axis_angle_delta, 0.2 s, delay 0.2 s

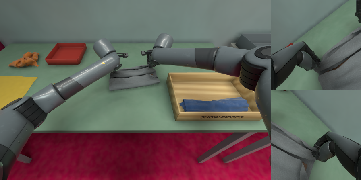R 750 -93 57, -1 -1 -100, 99 14 -1, 0, tips 18 42 121, 24 57 123, 6 57 123, -13 55 121. L 707 128 59, -1 -1 -100, -99 -15 1, 0, tips 15 -37 125, 24 -50 125, 6 -51 124, -13 -47 121. Base. Head 0 49. Camera 129 0 535, 66 0 -75, 0 -100 0

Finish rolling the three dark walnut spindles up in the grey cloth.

right position: -0.9 -0.2 0.5; rotation: 0.57 0.81 -0.11 0.1; gripper: 0.1; thumb: 0.0 0.2 -0.1; index: 0.0 -0.2 0.0; middle: 0.0 0.0 0.0; ring: 0.0 0.0 0.0
left position: -0.8 -0.1 0.5; rotation: 0.00 0.02 1.00 0.5; thumb: 0.3 -1.6 -0.5; index: -0.1 0.8 -0.3; middle: 0.0 0.2 -0.1; ring: 0.0 0.0 0.0
base: 0.0 0.0 0.0
head: 0.1 -0.1
